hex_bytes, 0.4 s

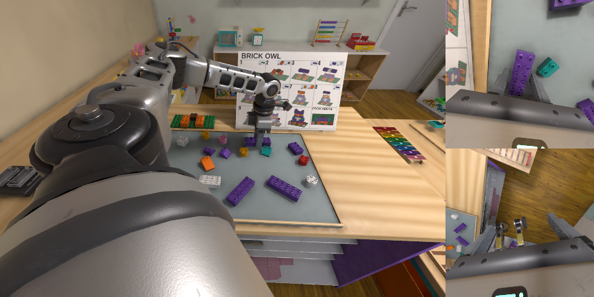R 504 114 -46, 0 100 0, 50 0 -87, 110. L 132 426 505, 0 100 0, -2 0 -100, 44. Base. Head 60 43. Camera 453, 0 68 73, 100 0 0

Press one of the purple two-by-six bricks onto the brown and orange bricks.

800800800800800800000800800800800800800FFF800800800800800
